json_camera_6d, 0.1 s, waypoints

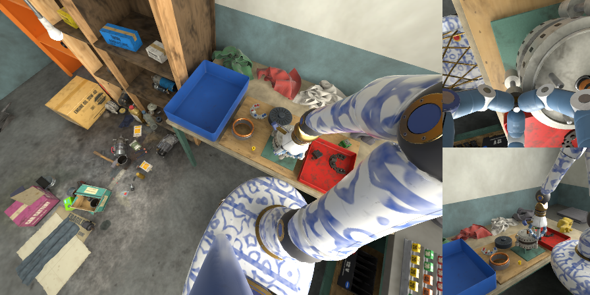R 263 15 688, 5 33 94, 95 -31 5, 7, tips 0 -11 132, 9 6 133, -11 6 133. Base. Camera 770, 0 -40 -92
{"arm": {"position": [0.263, 0.015, 0.688], "rotation": [-0.309, -0.894, 0.324, 0.950, -0.308, 0.055], "gripper": 0.007, "thumb": [0.000, -0.011, 0.132], "index": [0.009, 0.006, 0.133], "middle": [-0.011, 0.006, 0.133]}, "base": [0.000, 0.000, 0.000]}

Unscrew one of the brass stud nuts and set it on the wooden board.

{"arm": {"position": [0.264, 0.015, 0.688], "rotation": [-0.717, -0.657, 0.234, 0.692, -0.712, 0.120], "gripper": 0.000, "thumb": [0.000, 0.002, 0.121], "index": [-0.009, -0.004, 0.115], "middle": [0.009, -0.005, 0.114]}, "base": [0.000, 0.000, 0.000]}
